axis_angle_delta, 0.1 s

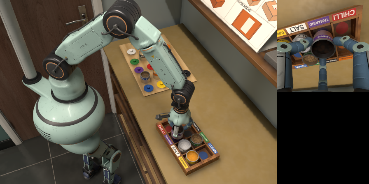R 149 -483 101, 0 0 -100, 95 30 0, 48, tips 0 -31 146, 28 16 146, -28 16 146. Base. Camera -448 -759 1090, 51 42 -75, 60 -80 -4

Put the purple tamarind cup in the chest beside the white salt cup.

position: 0.0 0.1 -0.6; rotation: 0.09 1.00 0.00 0.8; gripper: 3.3; thumb: 0.0 1.5 -0.6; index: -2.0 -1.2 -0.9; middle: 1.9 -1.1 -0.8
base: 0.0 0.0 0.0
